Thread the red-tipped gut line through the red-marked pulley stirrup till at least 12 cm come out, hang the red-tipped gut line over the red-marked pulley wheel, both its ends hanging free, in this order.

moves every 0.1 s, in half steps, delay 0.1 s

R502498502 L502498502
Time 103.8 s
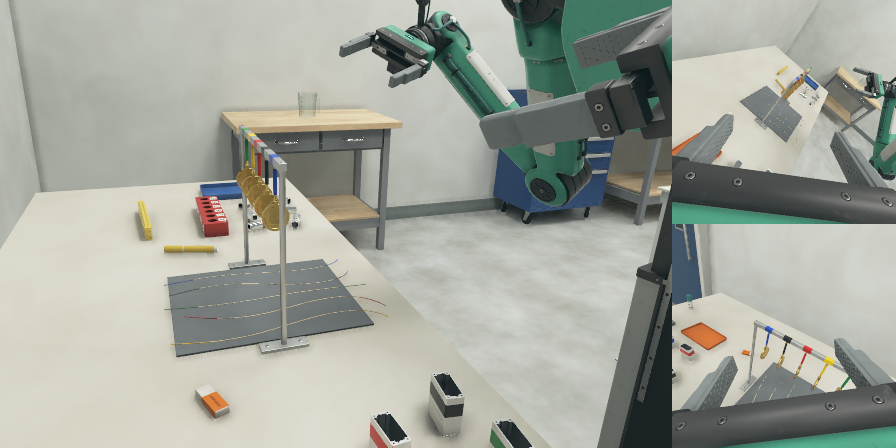C519 R514511495431526432429461558110e613563507 L534507342447532578568461562110e630554302

B500498497
B501494488
B502487475
B502481462
B503474451
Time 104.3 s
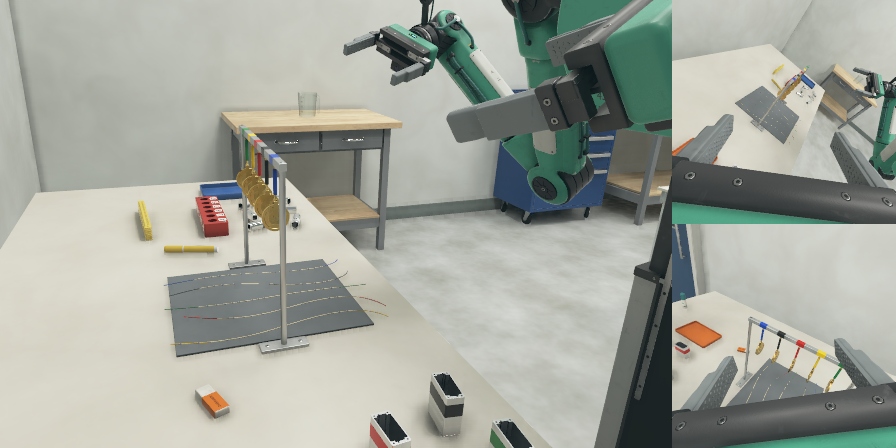C519 R516511505427526437432461562110e615563512 L526507351452531582572461557110e619553306

B503469441
B503465432
B503462426
B503460422
B503459420
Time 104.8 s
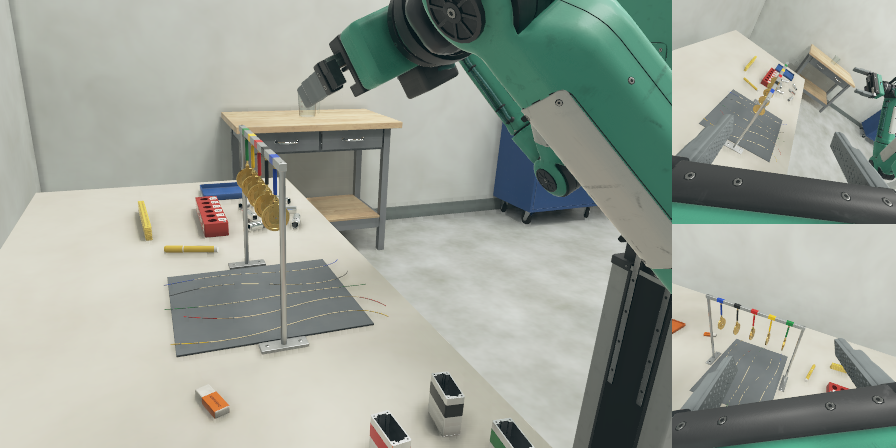C519 R528511545414526457450461577110e627562527 L501507394473532591584461538110e580553327

R502500502 B503459419
B503460422
B503462427
B503466433
B503470441
